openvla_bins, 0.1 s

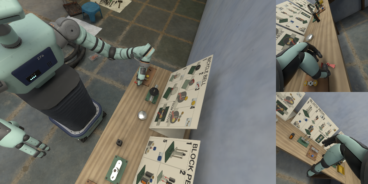R -289 130 366, -8 47 88, 84 51 -20, 81, tips 13 -10 103, 18 89 104, 3 90 105. L -4 -64 861, -27 47 84, -4 -88 47, 13, tips 14 -22 91, 15 -58 92, 5 -37 62. Base. Camera 751, 7 -47 -88

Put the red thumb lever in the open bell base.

128 128 128 128 128 128 255 128 128 128 128 128 128 128 128 128 128 128 128 127 130 130 41 128 128 128 128 128 128 128 128 128 128 128 128
